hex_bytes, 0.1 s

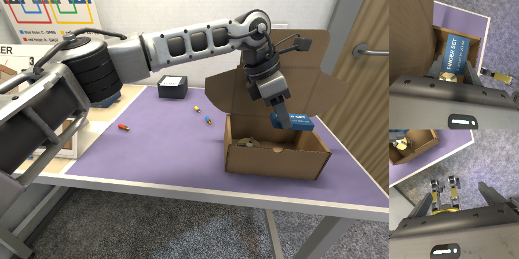R 283 75 148, 0 100 0, 95 0 -31, 110. L 209 214 366, 52 85 -6, -13 0 -99, 49. Base. Head 18 34. Camera 346, 0 56 83, 100 0 0

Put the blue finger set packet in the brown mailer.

8008008008008008000007B5801891800800800A55800800800800800
